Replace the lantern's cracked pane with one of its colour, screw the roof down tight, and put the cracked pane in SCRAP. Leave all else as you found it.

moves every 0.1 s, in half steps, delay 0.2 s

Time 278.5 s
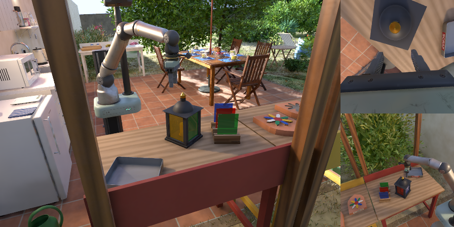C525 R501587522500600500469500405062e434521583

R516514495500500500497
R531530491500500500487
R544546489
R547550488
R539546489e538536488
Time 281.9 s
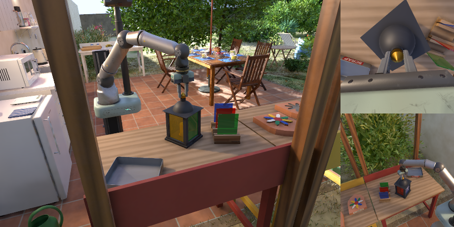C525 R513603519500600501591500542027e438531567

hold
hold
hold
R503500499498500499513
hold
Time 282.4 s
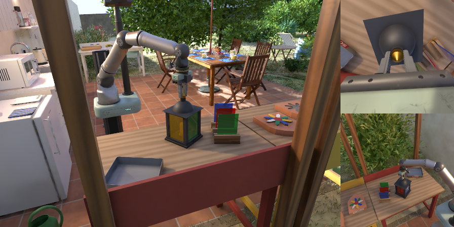C525 R513603519500600501570500571027e437531566

hold
R498500499500502500500
R498500499500526500500
R500500500500570500500
R502500501500600500500
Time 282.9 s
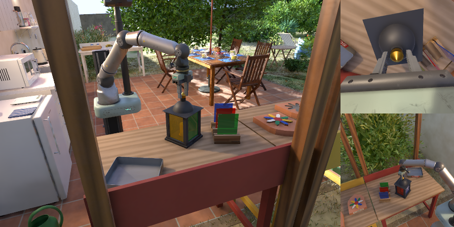C525 R513603519500600500570500571040e437531566

R500500500500608500500
R500500500500608500500
R500500500502608501500
R500500500502608501500
R500500500500608500500
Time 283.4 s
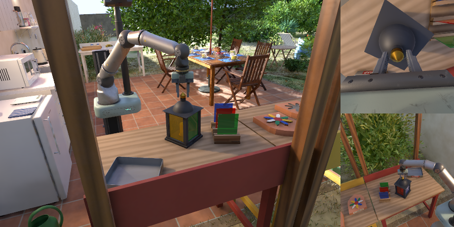C525 R513603519500600500598500481040e439531570

R500500500500608500500e515498523
R500500500500608500500
R500500500500608500500
R500500500500608500500
R500502500500608500500
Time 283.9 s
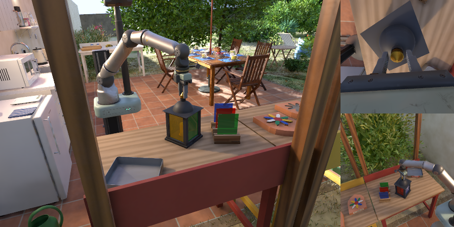C525 R513603519500600500543500410040e443531575

R500502500500608500500
R500500500502608501500
R500500500502608501500e517508520
R500500500500610500500
R501500503500608500500
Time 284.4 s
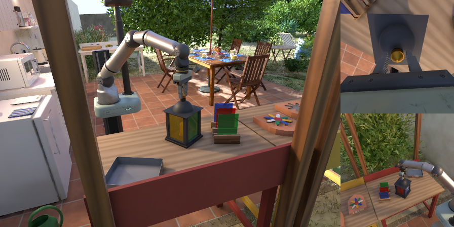C525 R513603518500600500435500424040e446532579

R500500500500608500500
R500500500500608500500
R500500500500608500500
R500500500500608500500e518514518
R500500500500610500500
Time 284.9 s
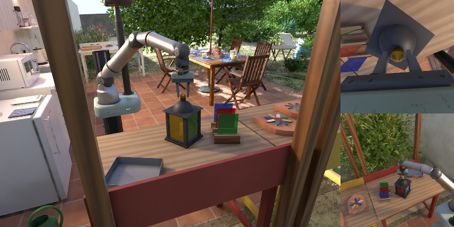C525 R513603519500600500402500518040e451534584

R500500500500608500500
R498500499500608500500
R500502500500608500500
R502502501500608500500e519516516
R500500500500608500500
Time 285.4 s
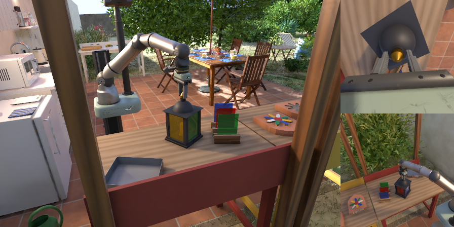C525 R513603519500600500467500594040e455537588

R500500500500608500500
R500500500500608500500
R502500501500584500500
R500500500500540500500
hold
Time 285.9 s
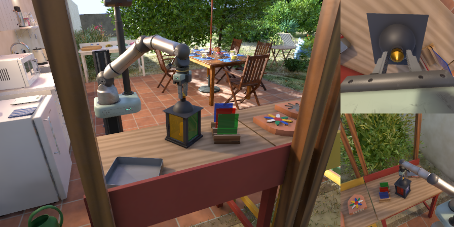C525 R513603519500600500563500578040e459541591

hold
R502500501500498500460
hold
R500500500500500500500
hold
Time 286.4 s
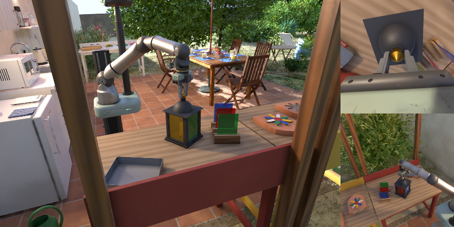C525 R513603519500600500570500572027e460542592

R500500500500476500500e501500503
R500500500500430500500
R500500500500400500500
R500500500500394500500
R500500500500392500500
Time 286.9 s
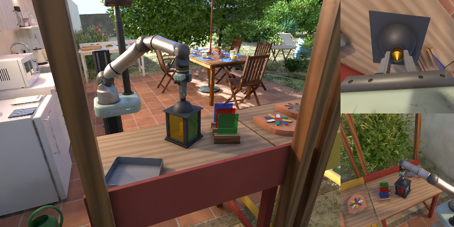C525 R513603519500600500541500591027e459541591

R500500500500390500500
R500500500500392500500e488490489
R500500500500392500500
R500500500500392500500
R500500500500392500500
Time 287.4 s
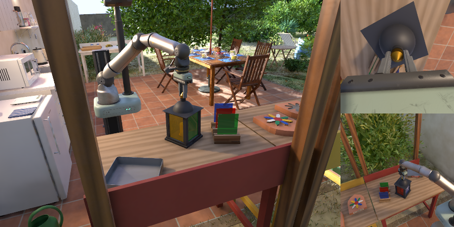C525 R513603519500600500442500581027e455537588

R500500500500392500500
R501500498500392500500
R501500498500392500500e488494487
R503500499500392500500
R503500499500390500500
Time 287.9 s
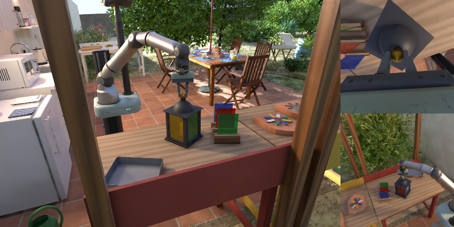C525 R513603519500600500400500491027e450533583

R503500499500390500500
R503500499500392500500
R503500499500392500500
R503500499500392500500
R503500499500392500500e491498487
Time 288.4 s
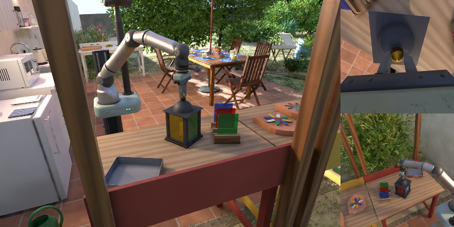C525 R513603519500600500458500409027e446532579

R502500501500390500500
R502500501500390500500
R502500501500392500500
R502500501500392500500
R502500501500392500500
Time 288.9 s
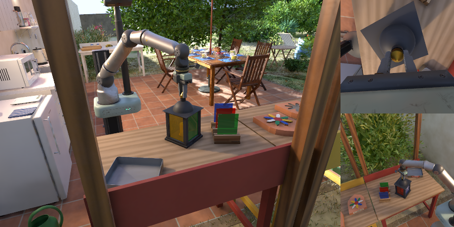C525 R513603519500600500558500419027e443531574

R502500501500392500500
R502500501500392500500e490502488
R502500501500390500500
R502500501500390500500
R502500501500392500500
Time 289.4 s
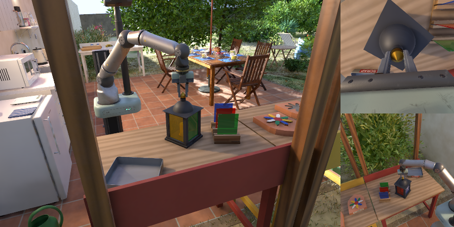C525 R513603519500600500600500509027e439531569

R502500501500416500500
R500500500500460500500
hold
hold
R500500500500500500513
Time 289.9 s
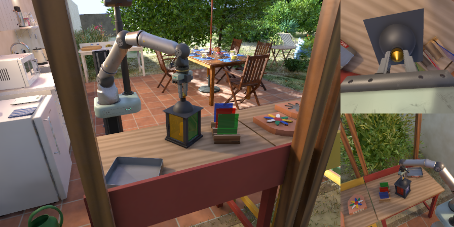C525 R513603519500600500570500571027e437531565

hold
hold
R500500500
R500500500500508500500
R500500500500548500500
R500500500500588500500
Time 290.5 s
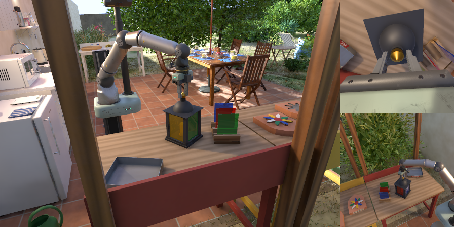C525 R513603519500600500570500571040e437531565

R500500500500604500500e513496522
R500500500500608500500
R502500501500608500500
R500500500500608500500
R500498500500608500500
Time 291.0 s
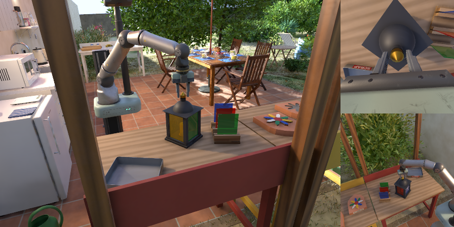C525 R513603519500600500600500502040e439531569

R500500500500608500500
R500500500500608500500
R500500500500608500500e516504522
R499500502502608501500
R500500500502610501500
